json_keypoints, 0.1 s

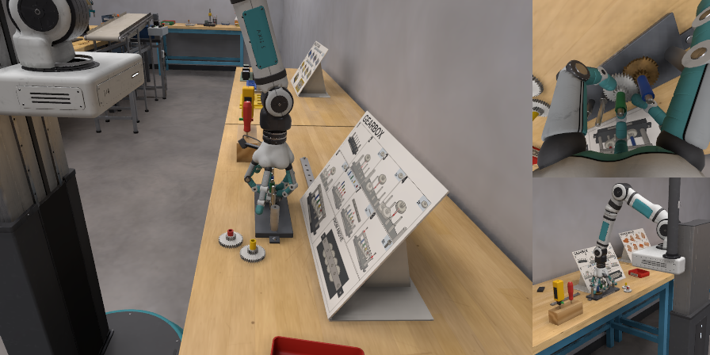R 516 63 902, -1 0 -100, 100 3 -1, 32, tips 0 -24 133, 112 -36 129, 14 19 133, -14 20 133, -109 -36 133. Base. Camera 481 -791 1372, 2 90 -44, 100 -1 3
{"arm": {"points": [517.6, 63.1, 1022.0, 490.3, 62.1, 902.3, 542.4, 63.8, 901.7], "thumb": [0.0, -24.1, 132.9], "index": [112.4, -36.4, 129.1], "middle": [14.0, 19.3, 132.9], "ring": [-14.2, 19.8, 132.9], "little": [-109.2, -35.5, 132.5]}, "base": [0.0, 0.0, 0.000]}

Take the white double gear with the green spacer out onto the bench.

{"arm": {"points": [516.9, 62.5, 1016.2, 490.0, 61.8, 896.4, 542.4, 63.6, 896.1], "index": [112.5, -36.3, 129.0], "middle": [14.0, 19.4, 132.8], "ring": [-14.9, 20.5, 132.9], "little": [-111.9, -36.3, 129.7]}}
